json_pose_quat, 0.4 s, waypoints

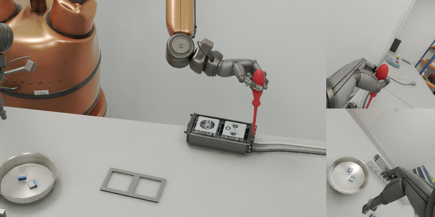R 595 112 143, 0 0 -100, 100 0 0, 81, tips 13 -10 103, 18 89 104, 3 90 105, -11 90 102. L 427 714 216, 69 66 -28, 69 -72 0, 1, tips 17 -29 103, 15 -45 103, 6 -39 52, -9 -35 49. Camera 1452 640 987, -76 -12 -64, -16 99 0
{"right": {"position": [0.595, 0.112, 0.143], "rotation": [0.000, -0.707, -0.707, -0.001], "gripper": 0.081, "thumb": [0.013, -0.010, 0.103], "index": [0.018, 0.089, 0.104], "middle": [0.003, 0.090, 0.105], "ring": [-0.011, 0.090, 0.102]}, "left": {"position": [0.427, 0.714, 0.216], "rotation": [0.224, -0.743, -0.297, -0.556], "gripper": 0.001, "thumb": [0.017, -0.029, 0.103], "index": [0.015, -0.045, 0.103], "middle": [0.006, -0.039, 0.052], "ring": [-0.009, -0.035, 0.049]}}

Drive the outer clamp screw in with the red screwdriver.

{"right": {"position": [0.595, 0.113, 0.142], "rotation": [0.000, -0.707, -0.707, 0.000]}, "left": {"position": [0.431, 0.711, 0.208], "rotation": [0.045, -0.799, -0.061, -0.596], "gripper": 0.000, "thumb": [0.018, -0.065, 0.082], "index": [0.021, -0.015, 0.082], "middle": [0.006, -0.038, 0.053], "ring": [-0.009, -0.036, 0.047]}}
